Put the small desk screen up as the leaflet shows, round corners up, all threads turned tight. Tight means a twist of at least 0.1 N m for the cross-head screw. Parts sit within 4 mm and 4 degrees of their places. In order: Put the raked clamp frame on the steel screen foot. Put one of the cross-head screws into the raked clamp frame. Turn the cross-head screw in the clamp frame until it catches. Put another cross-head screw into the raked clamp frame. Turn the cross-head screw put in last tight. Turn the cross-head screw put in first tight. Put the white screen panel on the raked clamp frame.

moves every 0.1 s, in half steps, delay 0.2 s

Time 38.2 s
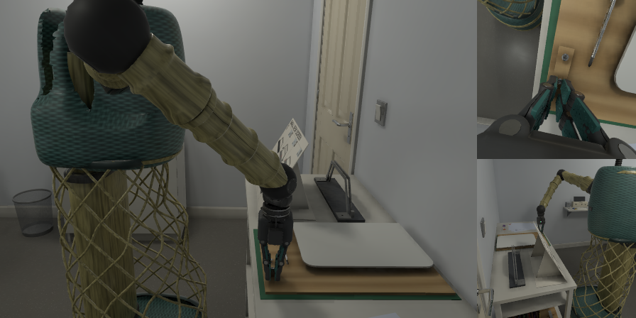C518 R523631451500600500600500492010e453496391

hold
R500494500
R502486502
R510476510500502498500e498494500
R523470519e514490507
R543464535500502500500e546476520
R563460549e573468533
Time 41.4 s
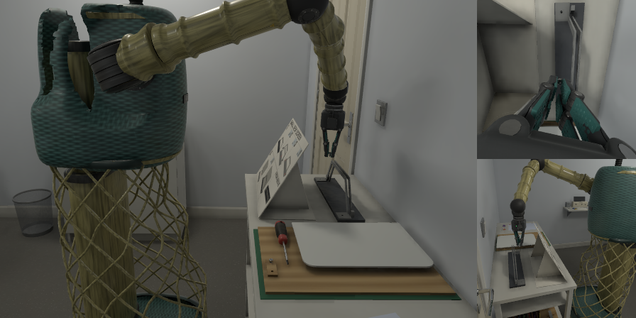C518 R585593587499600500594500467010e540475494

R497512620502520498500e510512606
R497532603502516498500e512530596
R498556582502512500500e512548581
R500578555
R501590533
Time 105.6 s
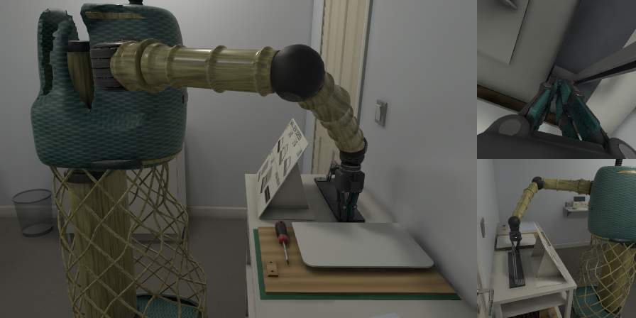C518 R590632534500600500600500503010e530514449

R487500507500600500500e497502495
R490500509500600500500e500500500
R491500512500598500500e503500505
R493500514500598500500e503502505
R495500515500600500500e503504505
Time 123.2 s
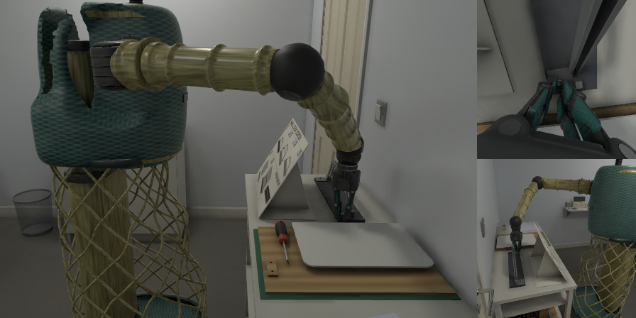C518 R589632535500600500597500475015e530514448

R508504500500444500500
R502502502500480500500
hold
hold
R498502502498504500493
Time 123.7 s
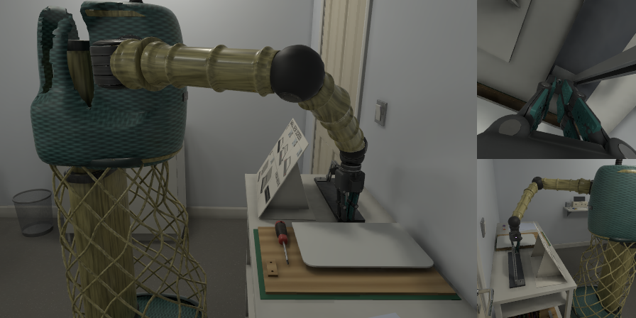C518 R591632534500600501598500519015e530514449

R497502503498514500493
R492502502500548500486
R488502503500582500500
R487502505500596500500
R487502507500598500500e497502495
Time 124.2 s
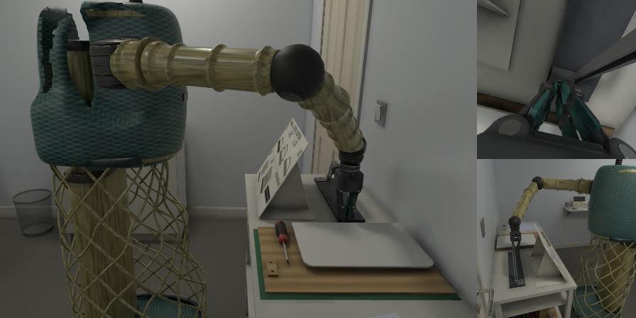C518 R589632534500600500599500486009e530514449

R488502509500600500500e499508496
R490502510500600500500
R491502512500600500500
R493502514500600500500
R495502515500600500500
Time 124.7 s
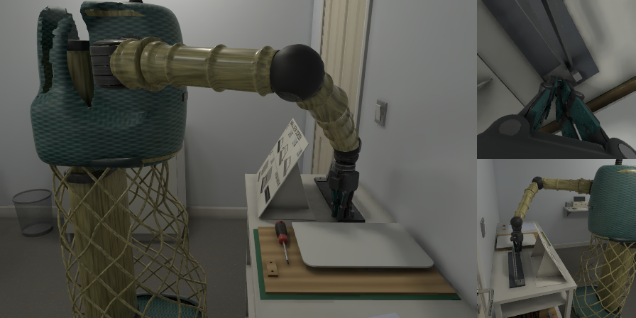C518 R587632537501600500548500413010e530514449

R497502515500598502500
R502502516502600500500e506510507
R504502516500604500500e506508507
R506502515500604500500e506506509
R509502512500602500500e504506507
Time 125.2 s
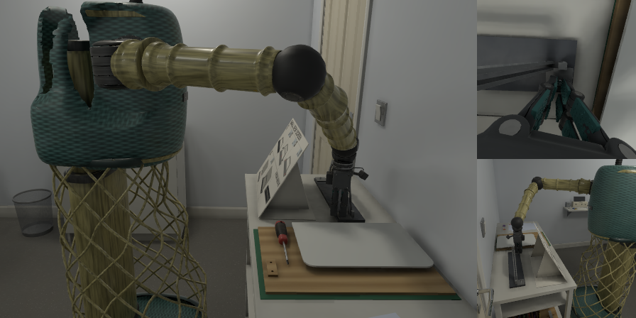C518 R586632540500600500458500409010e532515451

R510502510502602498500e503508505
R512502508502602498500e504506507
R510502506500580500500e504504507
R505502503500538500500e503502503
hold
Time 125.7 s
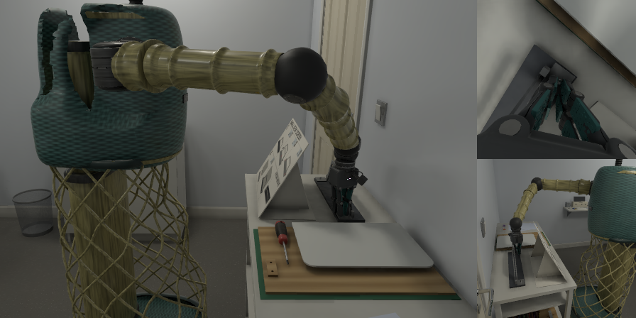C518 R589632543500600500403500477010e533516454

hold
R500502500500500500500
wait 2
R500502500500498500510
R498502498500488500505
R493500497500452500500
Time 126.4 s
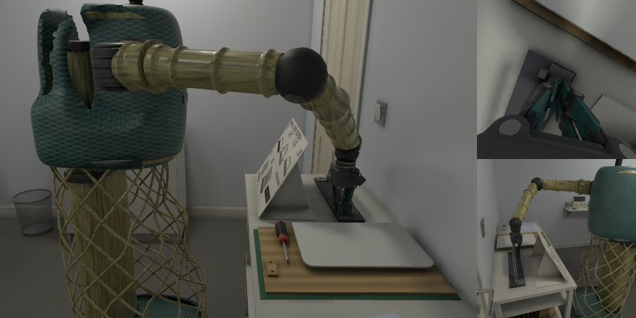C518 R589632543500600500402500482009e533516454

R488500494500416502500
R488498492500400502500
R490498492500396500500
R491498490500396500500e493498487
R493498487500400502500e493502487
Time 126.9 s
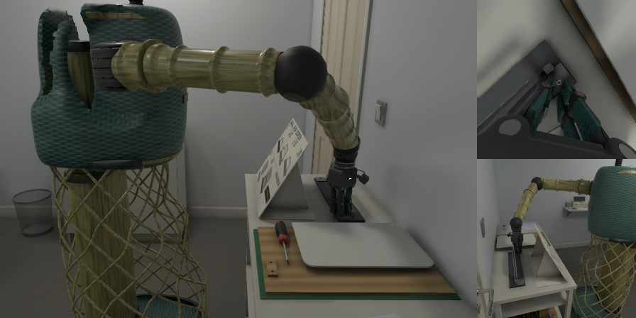C518 R587632541500600500432500427015e532514452

R497500486500402502500e493502487
R501502487500402500500
R502504489500408500500
R501502494500442500500
hold
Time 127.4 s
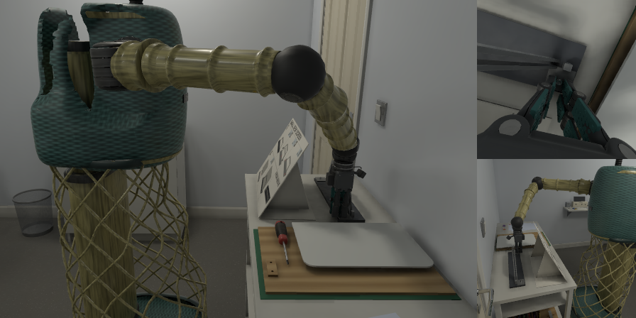C518 R586632538500600500519500402014e531514449

hold
R500502498500500502500
hold
hold
R498502500498504500486
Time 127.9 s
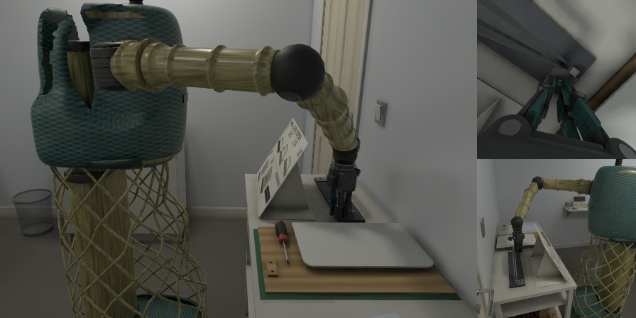C518 R586632537500600501536501407014e530514449

R498502502498512500500
R498502509500544500500
R499502513500580500500
R499502515500598500500e503508505
R502502516500602500500
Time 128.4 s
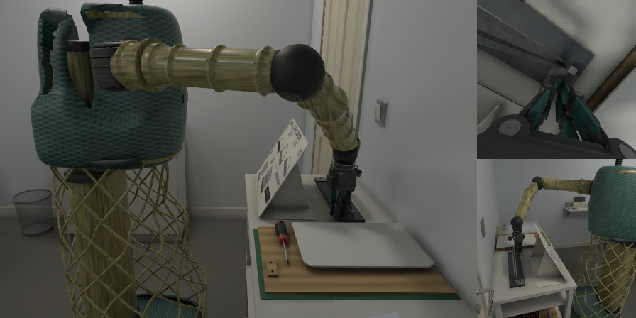C518 R586632538500600500514500401010e531514450

R506502515500602500500
R507502513500604500500
R511502512500604500500
R512502509500604498500e503508505
R512502508500598498500
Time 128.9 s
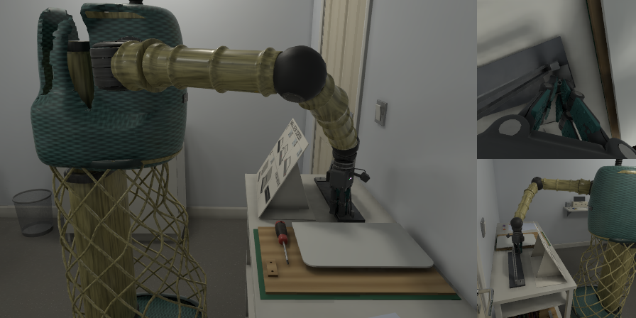C518 R587632541500600500427500432010e533515453

R507502505502562500500
R502502502
hold
hold
R500502500500500500510
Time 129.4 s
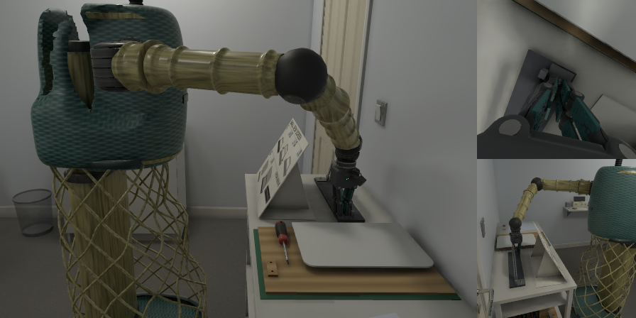C518 R589632543500600500402500481009e533516454

R500502500500500500505
hold
hold
R500498502
R498492502
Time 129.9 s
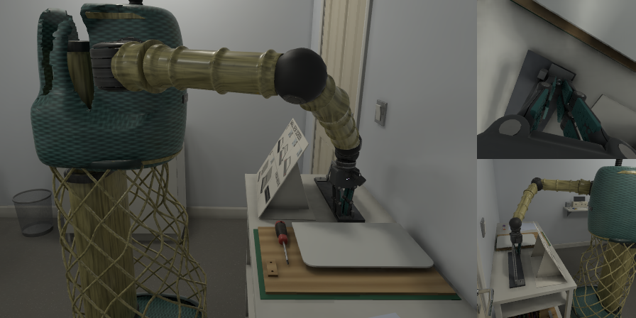C518 R589632542500600500402500482014e533516453

R498476500500496500500
R498458500500492500500
R497436503500480500500
R497418505500462500500
R499408506500444500500
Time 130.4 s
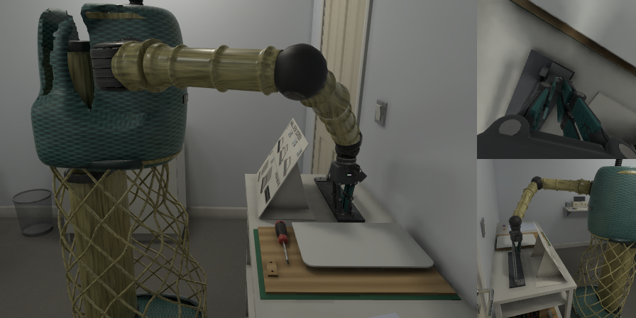C518 R589626543500600500403500477015e532511452

R498412511498430500500
R501422522498422502500e499470504
R500438535500420502500
R500454545500420502500
R499466558500418500500
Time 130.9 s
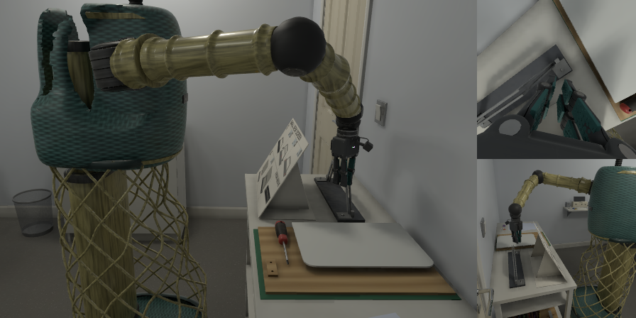C518 R589603546500600500433500425015e530500451

R501472566500418500500
R500476570500418500500
R499480576500418500500e524504552
R500486588500418500500e529512565
R499492603500418500500e533514581
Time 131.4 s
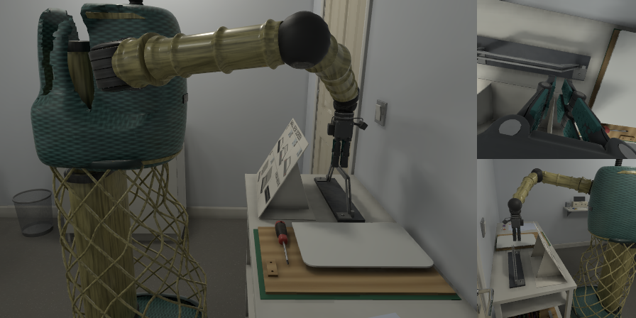C518 R588595563500600500505500400015e536498463

R499496613500418500500e533518589
R498500617500420500500e530518596
R499500621500418500500
R496504618502420500500
R497514612502428500500
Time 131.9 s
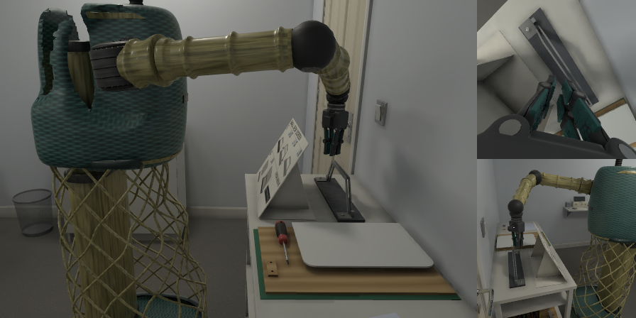C518 R588593592500600499574500432015e545502488

R500532597502442500500
R499554578502458500500
R498574556500476498500
R500588535500490498500
R502588516
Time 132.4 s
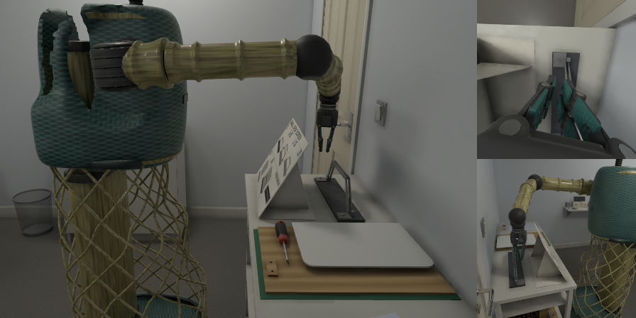C518 R588602619499600500598501481015e548512512

R501580504
R501566496
R501558496
R502544498
R500526498
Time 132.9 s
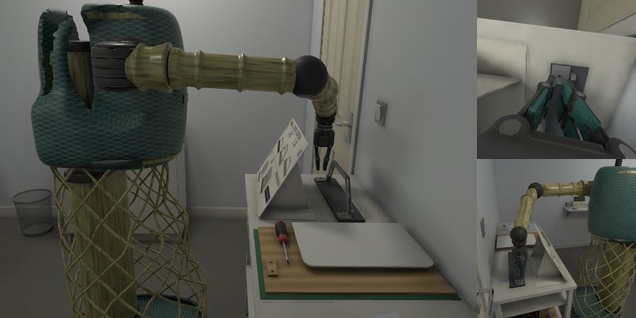C518 R588623622500600499599500483015e548525517

R500512498
hold
R500502500
R500502500
hold
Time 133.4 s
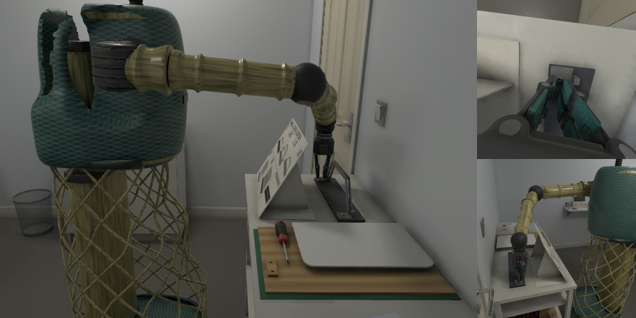C518 R588628622500600500599500483015e548527517

hold
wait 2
R500504500
R500508500500498500500
R498512500
R498514502
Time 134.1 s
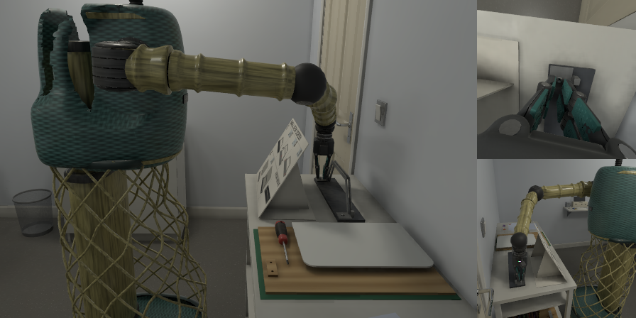C518 R589629622500600500599500483015e548527517

R500512502
R500508500
R500504498
hold
hold
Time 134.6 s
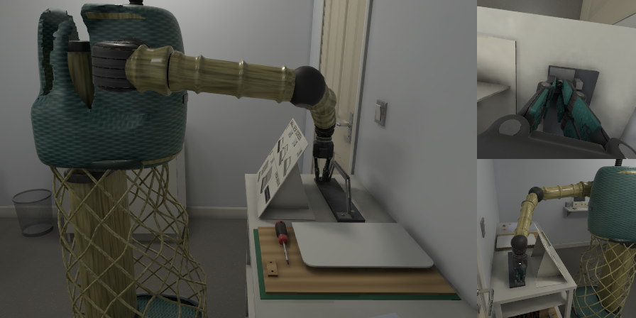C518 R588632622500600500599500484015e548529518

hold
R500500502500504500486
R498500502500514500500
R493500504500546500500
R489500505500578500500e500504498
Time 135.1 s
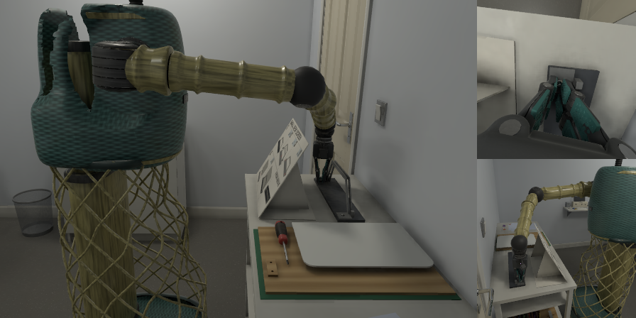C518 R588632622500600500598500479010e548529518

R487500507500594500500e500504500
R490500510500598498500e499502504
R492500512500598500500e500502508
R495500513502598500500
R495500513502600498500
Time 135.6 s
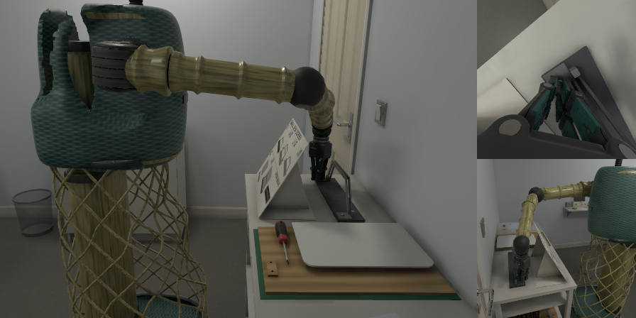C518 R586632624500600499549500413010e548530519

R499500515500602500500
R501500514500602500500
R505500513502602498500
R507500513500602498500
R509500510500604500500
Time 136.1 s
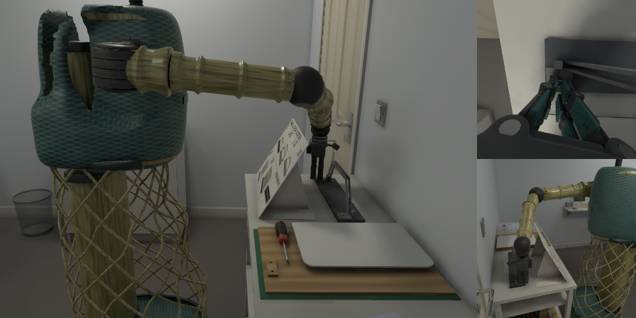C518 R585632628500600500457500410010e547529523

R510500508500604498500
R512500506500606498500
R513500503500608498500e497504507
R513500501500602498500
R508500500500566500500
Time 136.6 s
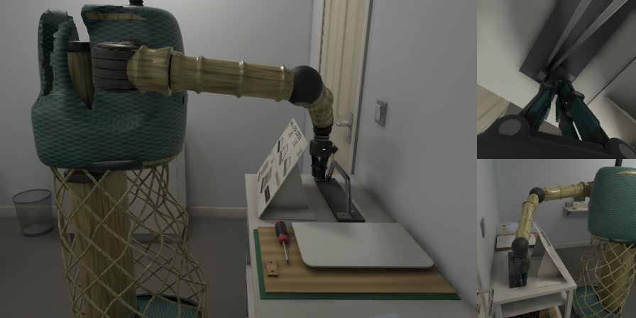C518 R589632630500600500401500487010e547530526

hold
hold
hold
hold
R498500500498498500510
R498500500498488500505
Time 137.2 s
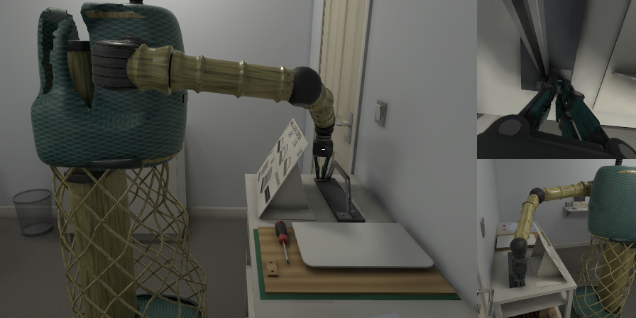C518 R590632630500600500401500516010e547530526

R494500499500450500500
R487500499500412500500
R485500497500396500500
R487500495500394502500
R488500491500396502500
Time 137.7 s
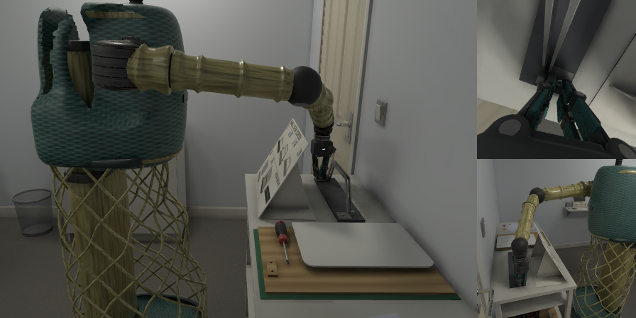C518 R588632630500600500405500470015e547529526

R490500490500396500500
R493500487500398500500
R495500487500398502500
R497500486500398502500
R501500485500398500500
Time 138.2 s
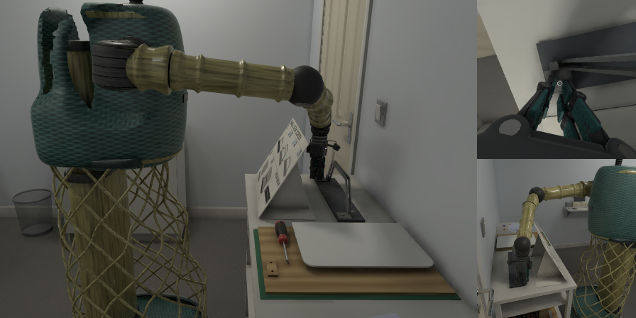C518 R585632627500600500472500404015e547529522

R503500487500398500500
R506500488498400500500
R508500490498402500500e500508492
R510502490500402502500
R510502491500402502500
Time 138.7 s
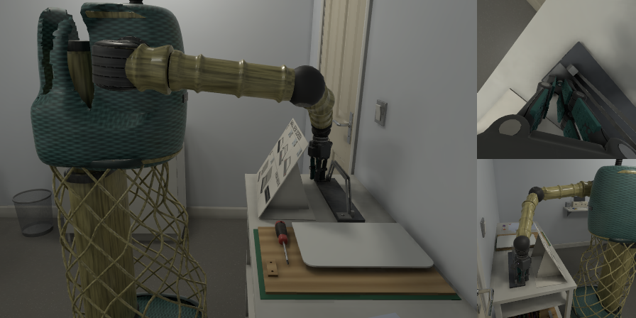C518 R586632624500600500563500422015e548529519

R513500493500408500500
R508502498500440500500
hold
R498500500500496500500
hold
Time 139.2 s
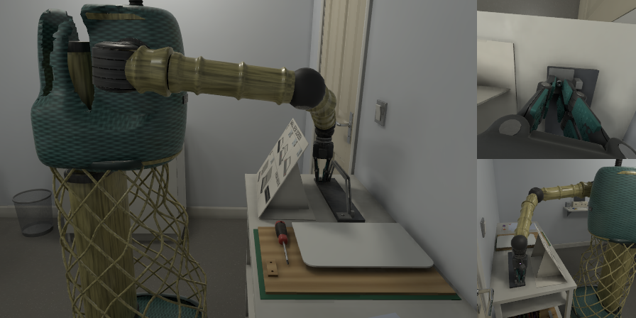C518 R589632622500600500599500484015e548530517

R500500500498502500485
R500500500498504500500
R498500500500510500500
R495500503500542500500
R489500505500578500500
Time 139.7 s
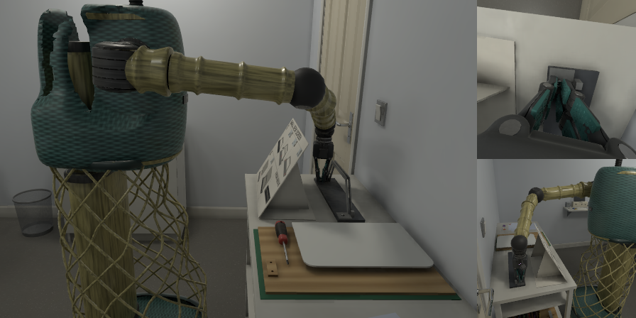C518 R588632622500600500598500482010e548530518

R487500507500594500500
R490500509500596500500
R490500510500598500500
R493500514500600500500
R495500515500600500500
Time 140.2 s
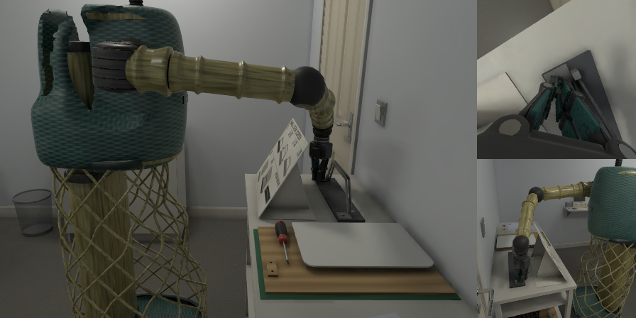C518 R586632624500600500559500419010e548529519

R497500515500600498500e498506511
R500502516500602498500e496508511
R504500516502602500500e499504513
R505500513502602500500
R507502513500602498500
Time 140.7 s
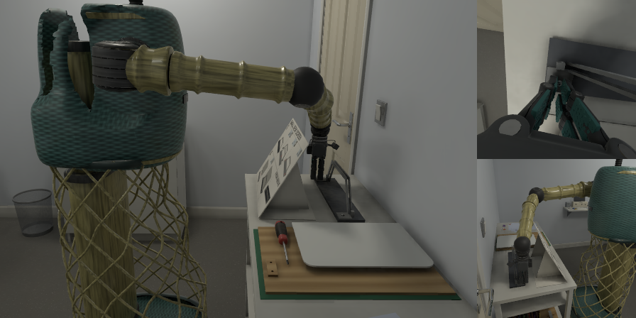C518 R585632627500600500468500405010e547530523

R510502510500604500500
R512502509500606500500
R514502507500608498500
R513502503500604498500
R509502502500570500500
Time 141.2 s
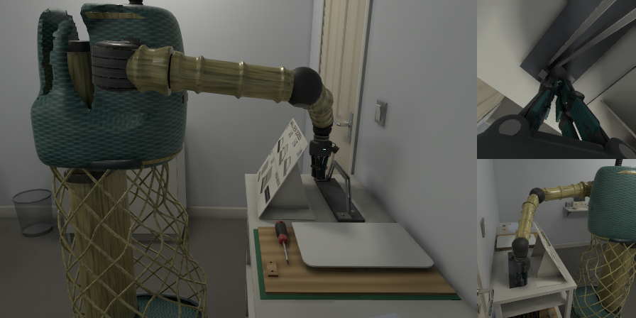C518 R588632630500600500403500475010e547530526

R502502502500528500500
R500502502
hold
R498502502500498500510
R498502502500496500505
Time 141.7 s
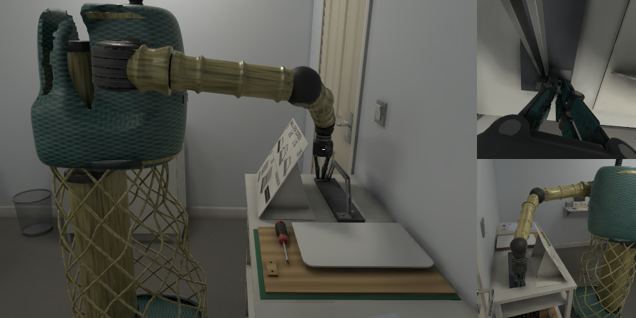C518 R590632630500600500401500517010e547530527

R498502500500490500500
R494502499500458500500
R487500499500418500500
R485500497500398500500
R488500494500392500500
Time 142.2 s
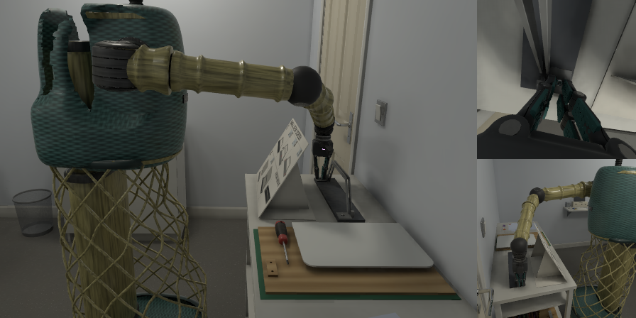C518 R589632630500600500400500494015e547529526

R490500492500394500500
R490500490498396500500
R491500488498398500500
R495500487500398502500
R496500484500398502500
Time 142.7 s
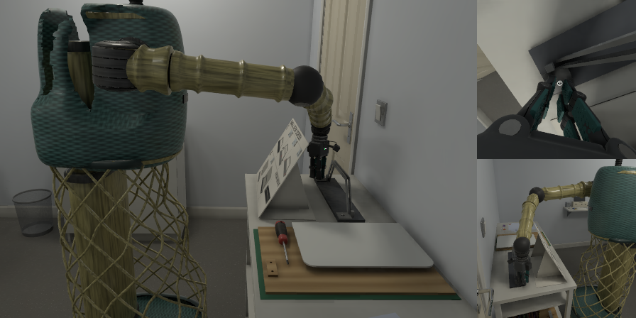C518 R586632628501600500451500413015e547529523

R501500485500398502500
R503500487500398500500
R504500489500400500500e499508486
R506500488500402500500
R510500490500402500500
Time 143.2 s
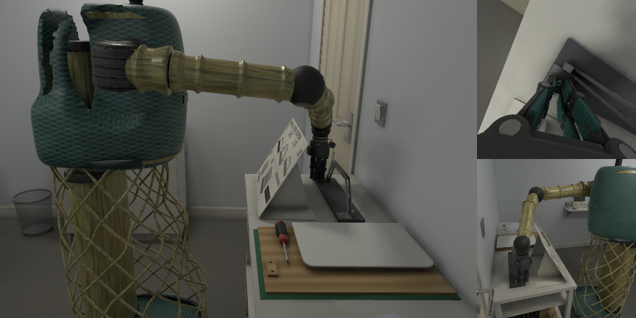C518 R586632624500600500544500410015e547529519

R510502491498402500500
R511502495498404500500
R507502496500432502500
R503502497500472502500
hold
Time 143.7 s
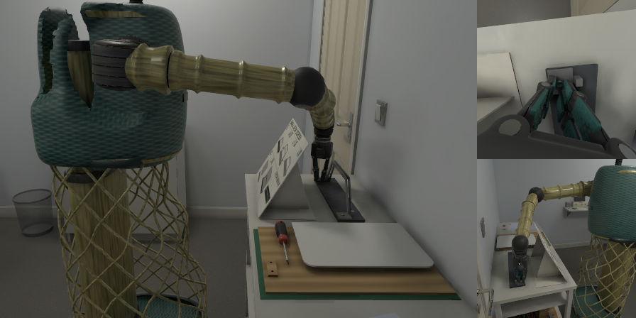C518 R588632622500600500598500478015e547530518

hold
R500502500500504498485
R498502500500514500500
R494502501500546500500
R489502505500580500500
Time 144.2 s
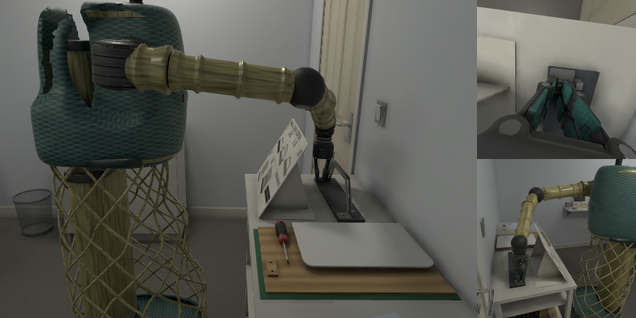C518 R588632622500600500598500482012e547530518

R487502507498596500500
R488502511498598500500
R491502512500600500500
R493502514500600500500
R495502513500602500500e500508510
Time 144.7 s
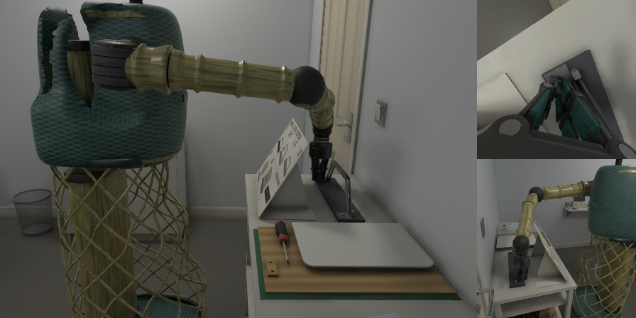C518 R586632624500600500558500418010e547529519

R497502515500604500500
R500502516500604500500
R504502516500602500500
R506502515500602500500
R507502513500604498500
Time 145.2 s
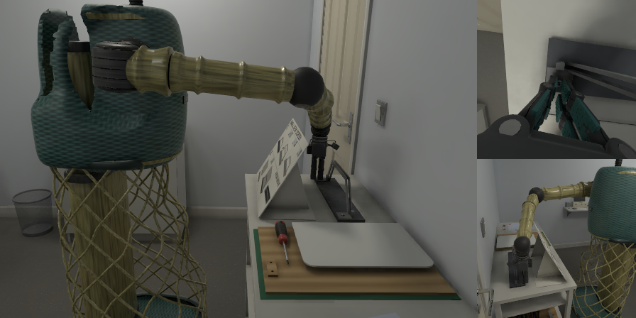C518 R585632627500600500466500406010e547530523

R510502510500604498500
R512502509500606500500
R513500505500608500500
R513500503500602500500
R509500502500566500500
